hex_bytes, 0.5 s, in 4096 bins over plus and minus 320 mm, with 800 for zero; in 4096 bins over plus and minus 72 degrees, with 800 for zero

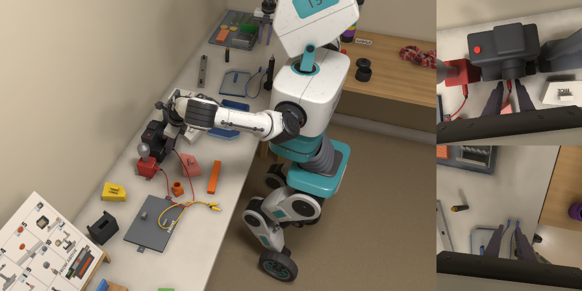R 236 982 1671, -3 100 1, 96 3 -28, 30. L -198 1098 1035, -24 97 8, 32 0 95, 30. Base. Camera 1928, 0 72 69, 100 0 0

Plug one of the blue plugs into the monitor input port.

800800800800800800C3E7D97EF6EC8127B37B1C39800800800
